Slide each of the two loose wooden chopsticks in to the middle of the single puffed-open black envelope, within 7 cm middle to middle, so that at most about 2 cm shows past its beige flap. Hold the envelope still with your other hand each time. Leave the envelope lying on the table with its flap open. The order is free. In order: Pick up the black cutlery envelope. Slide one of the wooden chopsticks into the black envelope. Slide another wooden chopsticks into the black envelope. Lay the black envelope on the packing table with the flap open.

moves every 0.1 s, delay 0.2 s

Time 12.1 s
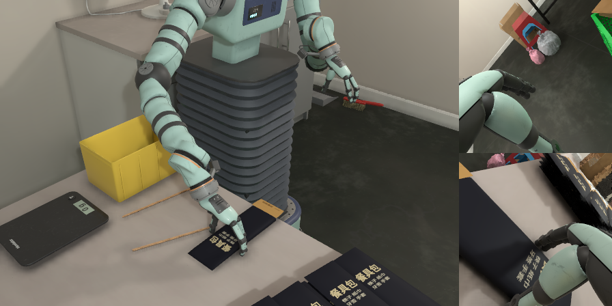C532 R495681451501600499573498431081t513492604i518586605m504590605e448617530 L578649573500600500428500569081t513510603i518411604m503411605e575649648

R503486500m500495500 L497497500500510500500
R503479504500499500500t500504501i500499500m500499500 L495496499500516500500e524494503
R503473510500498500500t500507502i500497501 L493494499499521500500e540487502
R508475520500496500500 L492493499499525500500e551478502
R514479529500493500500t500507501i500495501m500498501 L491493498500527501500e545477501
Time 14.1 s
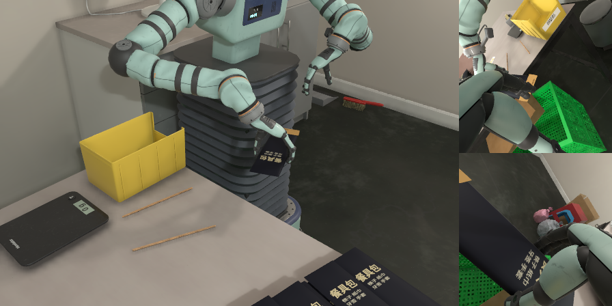C532 R525656503501600499596499471070t513498605i518581606m504582605e433603532 L560639566500600500584500555081t513510603i518411604m503411605e606626639

R519490534500491500500 L490494497500528500500e498477477
R518490534500492500500t500506501i500496501 L485496494500528500500e493477474
R517491532501492500500m500499500 L481500491500525500500
R515492526501493500500t500504500i500497500 L477506488500516500500
R512493521500495500500t500505500i500496500 L477511487500507500500
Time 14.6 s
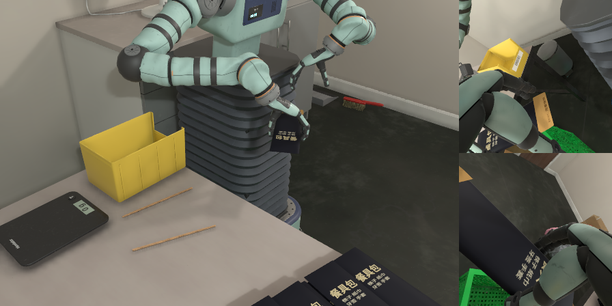C532 R535652521500600499599500486070t513499604i517581605m504582605e438606530 L553637563500600500600500505081t513510603i518411604m503411605e603616626

R508495516500496500500 L481511489499502500500
R506495512 L486508492
R503497507501499499500t500504501i500497501 L492503496
R501498503t500503500
Rt500502500i500498500
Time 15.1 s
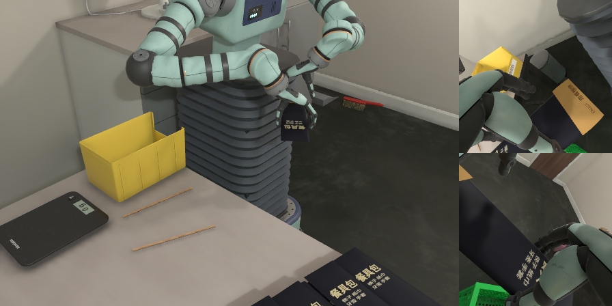C532 R540650530500600500600500493070t513499604i518581605m504582605e444608528 L543642557500600500600500494081t513510603i518411604m503411605e593615618

Ri500498500m500500501
hold
Rt500502501 L500499502
hold
R500499501i500499500m500500499
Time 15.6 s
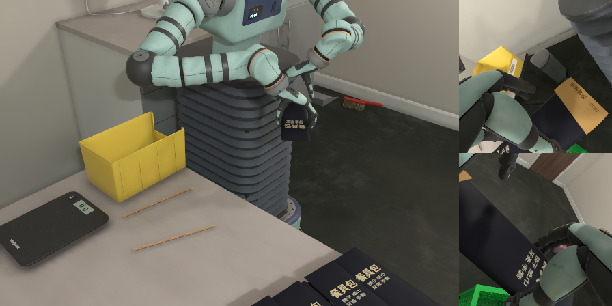C532 R540650530501600501600499494071t513498604i518581605m504582606e444608528 L543642556500600500600500494081t513510603i518411604m503411605e592615618

Rt500504501i500497501
Rt500506501i500496501m500499500
Ri500495501
Rm500498500
L500500501499500500500
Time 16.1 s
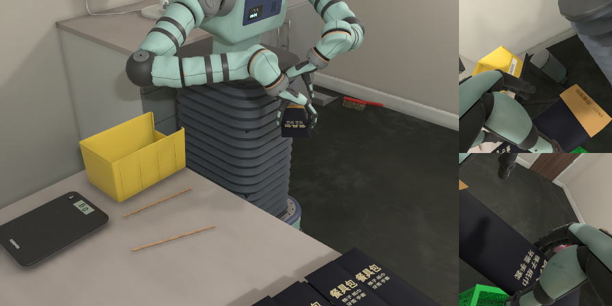C532 R540650530501600501600499494071t513498605i518581605m504582605e444608528 L543642556500600500600500494081t513510603i518411604m503411605e592615618

L499504500497500500500
L499508499495500500500
L499512498493500500500
L498513498492500500500
L498514498493501500500
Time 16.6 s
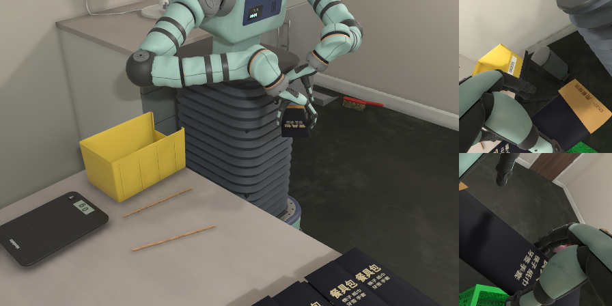C532 R540650530501600501600499494070t513498605i518580605m504581605e444608528 L543645555500600495600500494081t513510603i518411604m503411605e591617619

L499512498495501501500
L500510498
L500508498499500500500e499500500
L500506499e502497499
L500503500e502497499
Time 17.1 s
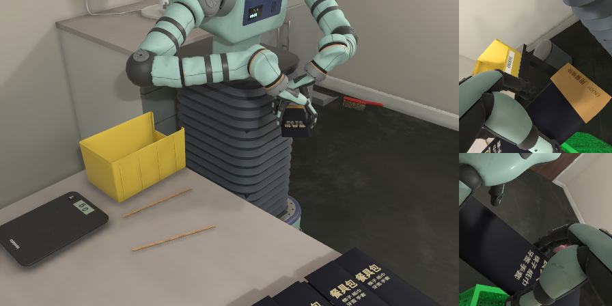C532 R540650530501600501600499494070t513498605i518580605m504581605e444608528 L542653553499599486600500493081t513510603i518411604m503411605e589624622

hold
hold
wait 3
L500497502
L500497503
hold
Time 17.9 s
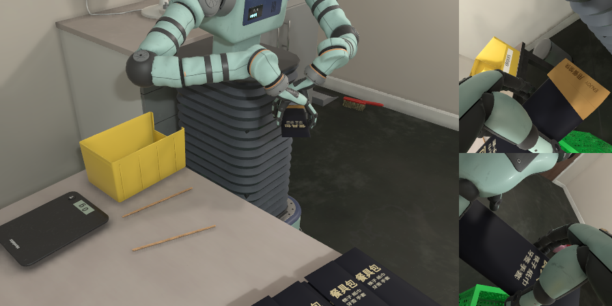C532 R540650530501600501600499494069t513498605i518580605m504581605e444608528 L542654553499599486600500493081t513510603i518411604m503411605e590623622

hold
L500498501
Lt500498501i500502501m500502500
Lt500493501i500507501m500508500
Lt500494501m500501500
Lt500493502i500504501m500503500
Lt500496500i500502500m500503500
Lt500496500i500504500
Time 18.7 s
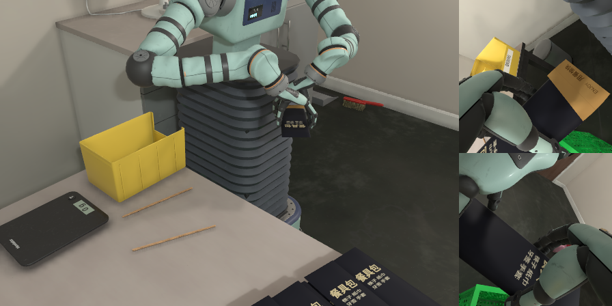C532 R540650530501600501600499494069t513498605i518580605m504581605e444608528 L542654553499599486600500493079t513506604i518416605m503415605e590623622

Lt500498499m500505500
Lt500501500i500499500m500501500
Lt500497501i500501501m500501500
Lt500495501i500502501
Li500504501m500502500
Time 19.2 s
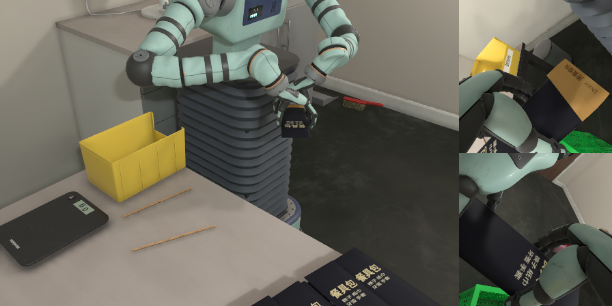C532 R540650530501600501600499494069t513499605i518580605m504581605e444608528 L542654553499599486600500493071t513502604i518419605m504419605e590623622

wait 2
Rt501503500i500497500 Li500503500
Rt500501500i500499500m500499500
Rt500499500i500501500m500501500
Rt500498500i500502500m500502500
Rt500498500i500503500m500503500
Rt500497500i500503500m500504500
Rt500494499i500506499m500507500
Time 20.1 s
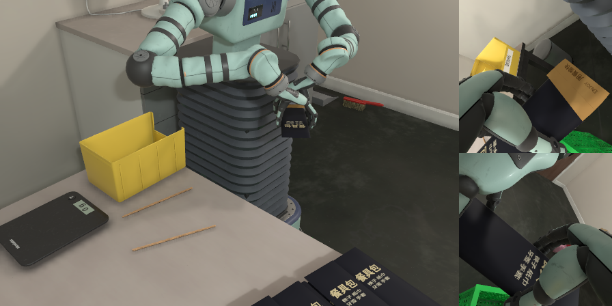C532 R540650530501600501600499494073t513497605i518582605m504582605e444608528 L542654553499599486600500493070t513501605i518419606m504419605e590623622

Ri500505499
Rt500496499
hold
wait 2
R499496501
R499491501
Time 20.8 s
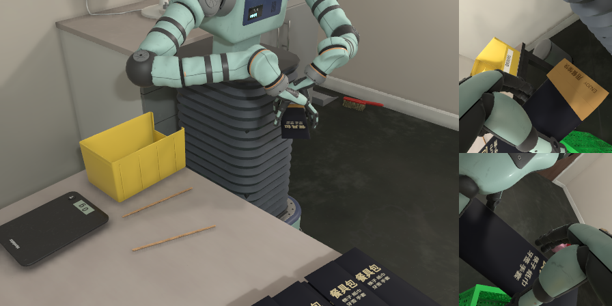C532 R540650530501600501600499494081t512490603i518589604m504589605e444608528 L542654553499599486600500493070t513501605i518419606m504419605e590623622

R500485500
R500479498
R500478495
R500482495
R499488496
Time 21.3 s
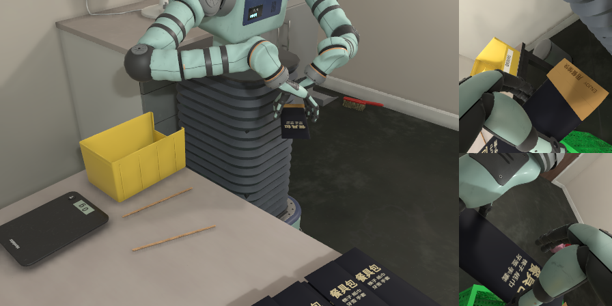C532 R540643529501600500600499494081t513490603i518589604m504589605e444604526 L542654553499599486600500493070t513501605i518419606m504419605e590623622

R499494499
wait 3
Ri499501500m500496500
Ri497501500m500476497
Ri496500500m501454480
Ri496499500m501454464
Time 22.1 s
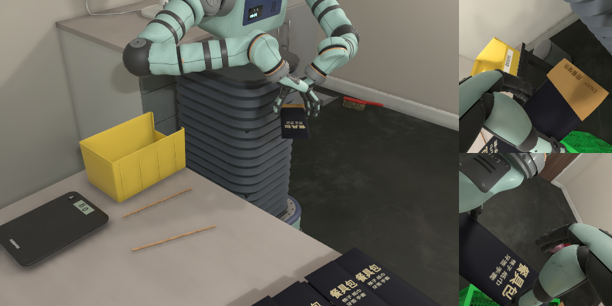C532 R540639527501600501600499494081t513490603i518589604m504589605e443600525 L542654553499599486600500493070t513501605i518419606m504419605e590623622

Rm501471461
Rm500489476
Rm501497489
Rm500499496
Rt500501501i499498501
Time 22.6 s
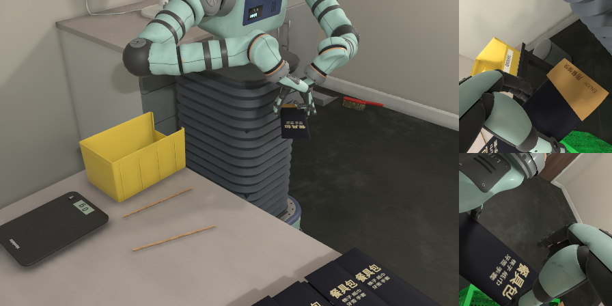C532 R540639527501600501600499494061t512490603i513589604m505538566e443600525 L542654553499599486600500493070t513501605i518419606m504419605e590623622

R494498500t500507501i499493501e495501503
R487498498t500510498i499488496 L500498501500499500500
R478499496499500500500t500512494i500488491 L500495500500496500500
R471499494i501491489 L501492498501491500500
R466500490500501501500i501492488 L503489496502485500500
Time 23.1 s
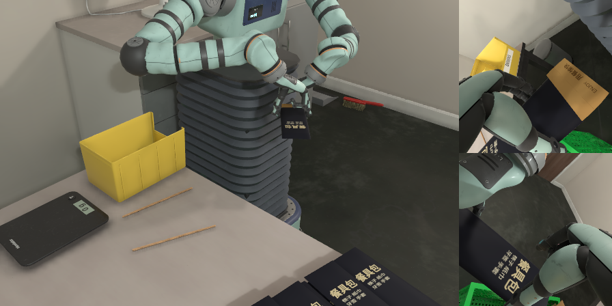C532 R537639526501600501600499494052t512494604i512581606m505537563e441599526 L542654553499599486600500494070t513501605i518419606m504419605e590623622

R464502487500503501500t497499492i501490493e471477517 L505486494502480500500
R464504483500506500500i501490496e472484520 L506483492502476501500
R466506480500509500500t499499487i501490499e478492519 L506481491503474501500
R468508477500511501500t500505492i500495500e481499517 L505480491503473501500e509488497
R470509475500513501500t501511494i500495500 L506481491503473500500e514483496
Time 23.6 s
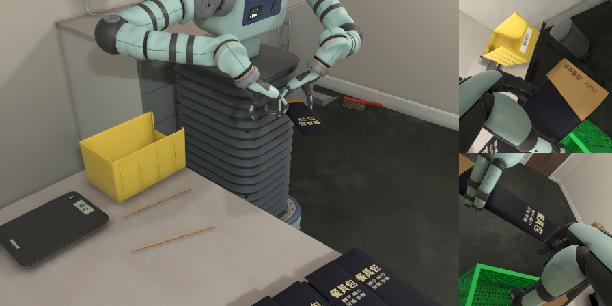C532 R521641521501600500600499490031t514508602i513566592m505537563e425588535 L544649550502599489598500520070t513501605i518419606m504419605e593621622

R472510474499514501500t501511497i500496500 L506481491503473501500e511483495
R472510474499514501500t501509499 L506481491503473501500
R472510474500514501500i500499500 L506481491503473501500
R472510474500514501500t500499500i501497499m500500498 L506481491503473500500
R472510473499514500500t500499500i500499500m501500500 L506480491503473500500
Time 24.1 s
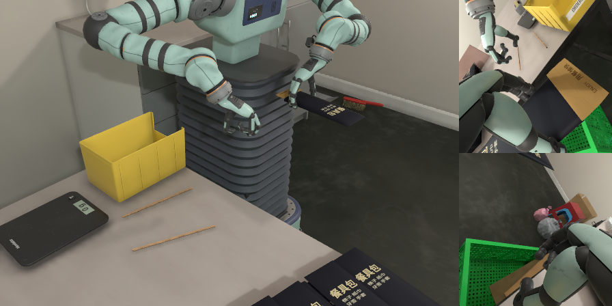C532 R503646505500600500594500466016t514518590i514557591m505536562e416589544 L548638544505600499572498569070t513501605i518419606m504419605e598613620

R472510473499514500500t500503500 L506481491503472501500
R472510474499514501500m500500501 L507481490503472501500
R473510474499514501500t501505500 L507480491503473501500
R473510474500514501500t500501499i500498499 L506480491503473500500
R472509474500514501500i500501500 L506481491503473500500
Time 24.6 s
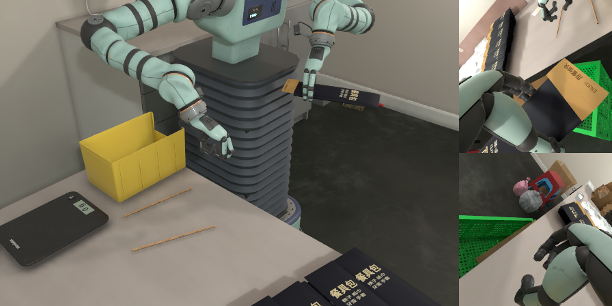C532 R487653490500600500582500443012t514521591i514555591m506536562e413593548 L551628538502600507528492596070t513501605i518419606m504419605e598603615

R472509474499514500500t500500499i500499500 L507481491503473501500
R473509473499514500500t500501500i500501500 L507481492503473501500
R473509474499513501500 L506481492503472500500
R473510474499513501500 L506481491503472500500
R473511474499514501500 L506481492503473500500
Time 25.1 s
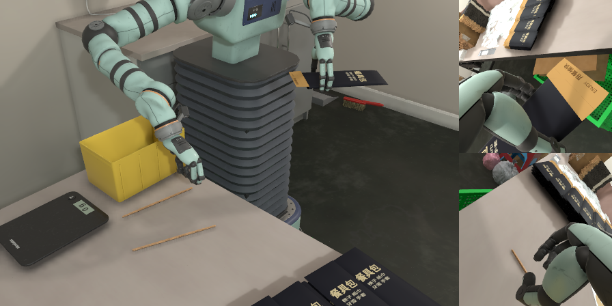C532 R472659474500600501564500423010t514523590i515555591m505536562e414596548 L555619533495599513477486596070t513501605i518419606m504419605e593590609

R474511475500513500500 L506482493503474500500e479470490
R480510481500510500500 L505484494502479500500e481469492
R487510487499507501500 L504487495502483500500e481474495
R493510494499504501500 L504490498501487500500e484481495
R498509499 L503492499500491500500e488487497
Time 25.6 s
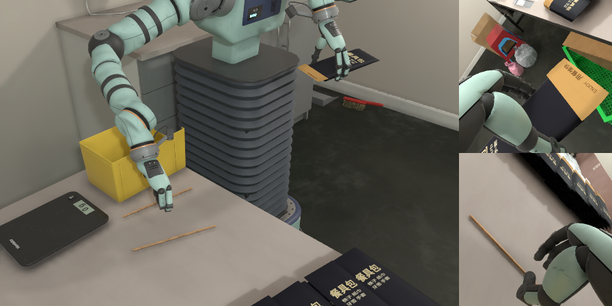C532 R458666460500600501544501410010t514523590i515556591m505536562e418601545 L558610527488598516435480573070t513501605i518419606m504419605e584575603

R500506501 L501495500500495500500
L500497502
hold
hold
hold
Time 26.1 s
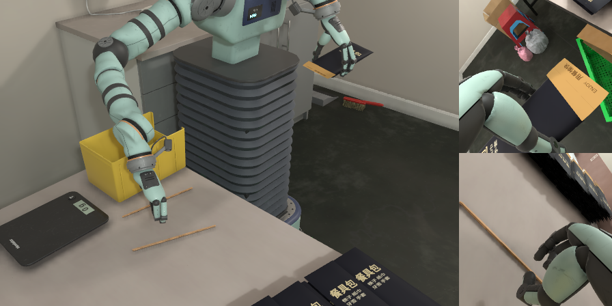C532 R456671458499600501541501409010t514523590i515556591m505536562e420605544 L559607526485598515425479562070t513501605i518419606m504419605e579569602

hold
R500497502
hold
hold
L500498502
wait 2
R497500496
R493504490
R488509484499501499500
R485512480
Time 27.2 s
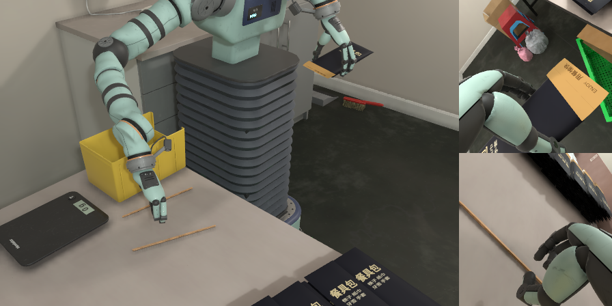C532 R455671458499600500541501409010t514523590i515556591m505536562e421605544 L559607526486598515425479562070t513501605i518419606m504419605e579569602

R487512481
R490512485
R493511491
R497510496
R499508500
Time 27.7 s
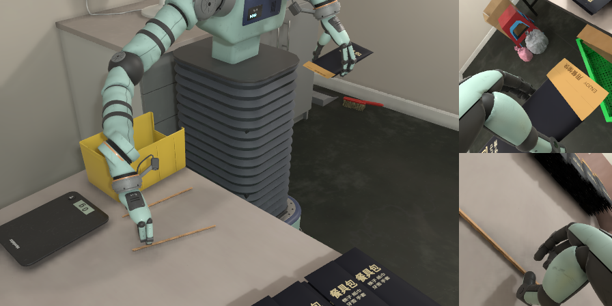C532 R449677448500600500541500409010t514523590i515556591m505536562e432613538 L559607526486598515425479562070t513501605i518419606m504419605e579569602

R500505502
R500504502
R500502502
hold
Ri500500501
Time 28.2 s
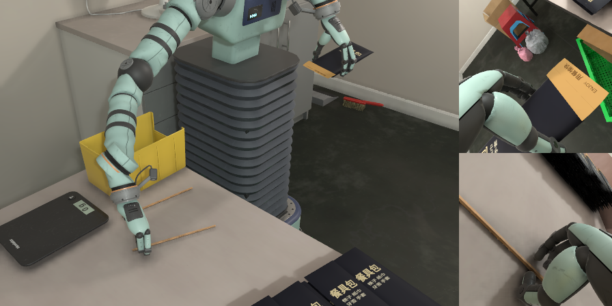C532 R448683446500600500541500409010t514523590i515556591m505536562e437616536 L559607526486598515425479562070t513501605i518419606m504419605e579569602

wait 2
Rt500505500i500495500
R500499502
hold
Ri500496500
Ri500496501
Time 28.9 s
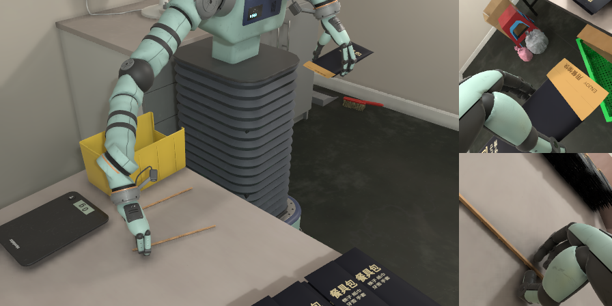C532 R448684446500600500540500409007t514525590i515554591m505536562e437617536 L559607526486598515425479562070t513501605i518419606m504419605e579569602

Ri500496501
Rt500502501i500496501
Rt500503500i500495500
Rt500504500
Rt500504500i500496500
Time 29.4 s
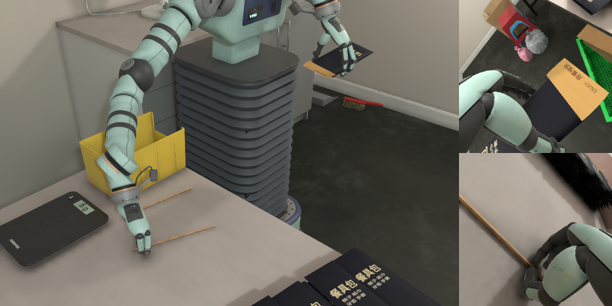C532 R448684446500600500540500409001t514529590i515547591m505536562e437617536 L559607526486598515425479562070t513501605i518419606m504419605e579569602

Rt500499500i500500501
Rt501501499i501498499m500500499
Rt501503498i501497498m500500497
hold
Rm500500497
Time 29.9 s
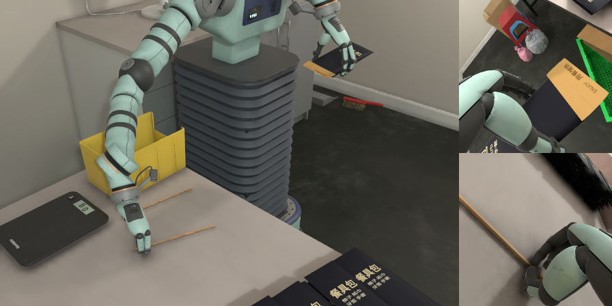C532 R448684446500600500540500409000t514531591i516545592m505536562e437617536 L559607526486598515425479562070t513501605i518419606m504419605e579569602

Ri500497499m500500497
hold
Rm500500497
hold
R500497502
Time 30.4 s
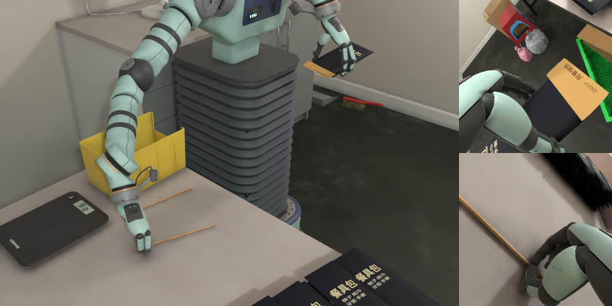C532 R448684446500600500540500409000t515531590i516544591m505536557e437617536 L559607526486598515425479562070t513501605i518419606m504419605e579569602

R500493502m500501498
R500488502
R501483502
R502477502
R504469503499499499500
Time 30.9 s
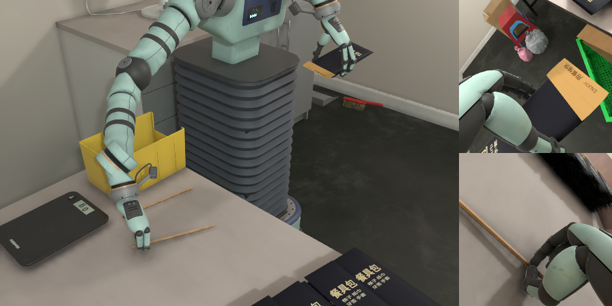C532 R448681446500600500540500409000t515531590i516544592m505537554e435616537 L559607526486598515425479562070t513501605i518419606m504419605e579569602

R513463507497497496500
R526457512494494493500
R536455516492492490500
R542457518491491489500
R545460518491490488500
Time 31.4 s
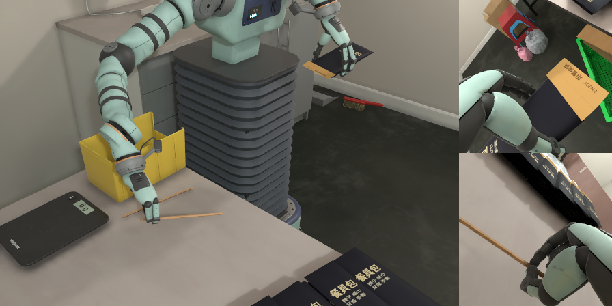C532 R454665448505600495544493411000t515532590i516544592m505537554e425607541 L559607526486598515425479562070t513501605i518419606m504419605e579569602

R546461518491490488500
R545462519490490488500
R545462519490490487500
R546462518490490487500
R546462518490490488500
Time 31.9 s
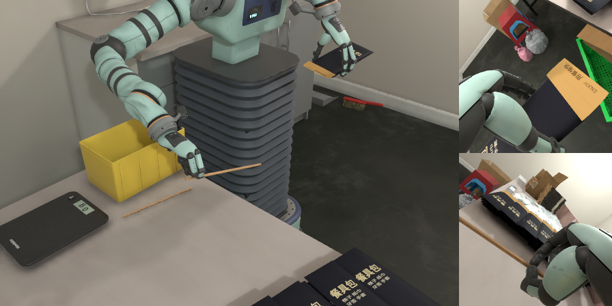C532 R481642458529593480556466425000t515532590i516544592m505537554e418605547 L559607526486598515425479562070t513501605i518419606m504419605e579569602

R546463519491490488500i501496498
R546462518491490488500
R541465517491491489500
R534470515493493491500
R526474512495495493500
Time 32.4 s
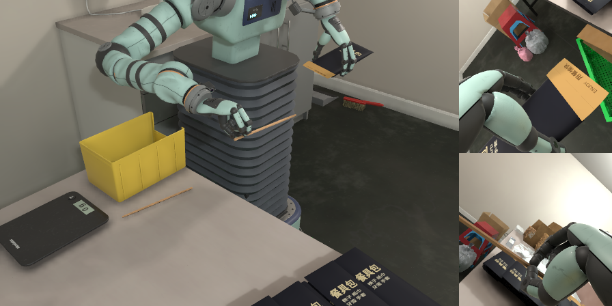C532 R507622467553580472558442444000t515532590i516544592m505537554e421609546 L559607526486598515425479562070t513501605i518419606m504419605e579569602

R519478510497497496500
R513483508498498498500
R508486506
R505490505
R502494503
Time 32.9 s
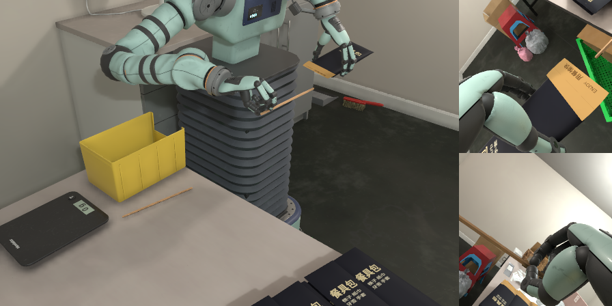C532 R519611471561573470557433452000t515532590i516544592m505537554e425610542 L559607526486598515425479562070t513501605i518419606m504419605e579569602

hold
hold
hold
R502499504501499499500
R504500506503499497500
R504500507503499497500
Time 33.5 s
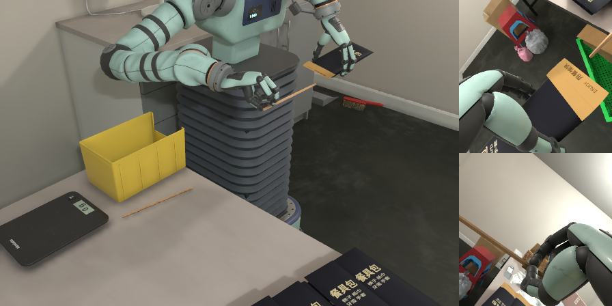C532 R520609472562573470556433452000t515532590i516544592m505537554e425609542 L559607526486598515425479562070t513501605i518419606m504419605e579569602

R504500507503498497500
R504500507503498498500
R504500506502499498500
R505498508
R507497511
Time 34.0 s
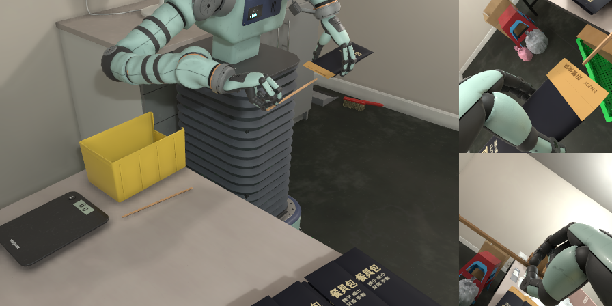C532 R522610475566571476555433450000t515532590i516544592m505537554e425610542 L559607526486598515425479562070t513501605i518419606m504419605e579569602

R508496511
R508496511
R508497511
R508497511
R508498511
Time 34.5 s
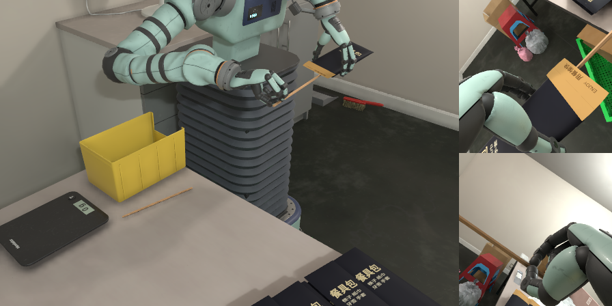C532 R525610479567571477554433449000t515532590i516544592m505537554e426612542 L559607526486598515425479562070t513501605i518419606m504419605e579569602

R509498512
R510497514
R513498517
R517498522
R521498527
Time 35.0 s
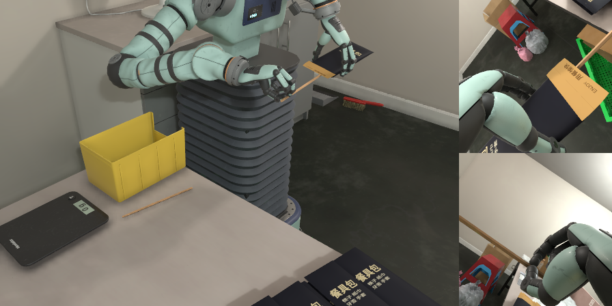C532 R530609485567571477554433449000t515532590i516544592m505537554e429616542 L559607526486598515425479562070t513501605i518419606m504419605e579569602

R523498529
R524498530
R522498528
R518498524
R512498517
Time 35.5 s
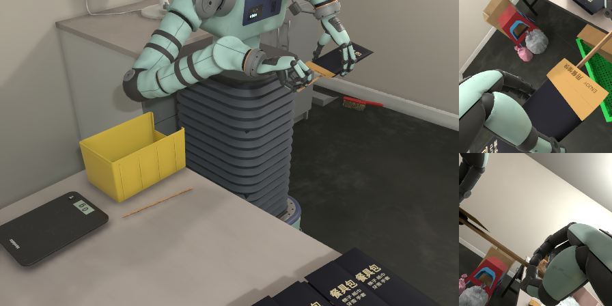C532 R540609497566571477554433449000t515532590i516544592m505537554e438627543 L559607526486598515425479562070t513501605i518419606m504419605e579569602

R507498511
R503498506
R501498503
hold
hold
